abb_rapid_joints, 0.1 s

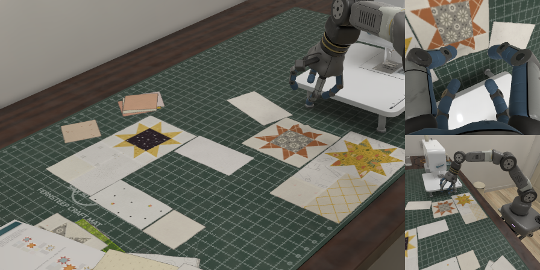R joints 28 37 61 12 59 22, 527 -229 128, 42 -3 -91, 52 -81 27, 55, tips 0 -35 123, 34 0 123, 0 34 123, -34 0 123. Torso joints 182. Camera -225 898 807, 60 -62 -50, -74 -67 -5
MoveAbsJ [28.4,37.1,60.8,11.5,59.3,22.3], vmax, fine, tool0;
g_MoveTo 55.5;
Set_thumb [0.0,-34.6,123.1];
Set_index [34.4,0.0,123.3];
Set_middle [0.0,34.3,123.0];
Set_ring [-34.3,0.0,123.2];
Set_torso [182.4];

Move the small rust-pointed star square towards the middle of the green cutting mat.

MoveAbsJ [28.6,36.1,61.1,11.5,60.2,22.2], vmax, fine, tool0;
g_MoveTo 55.8;
Set_thumb [0.0,-34.4,122.8];
Set_index [34.8,0.0,122.8];
Set_middle [0.0,34.6,123.0];
Set_ring [-34.3,0.0,123.0];
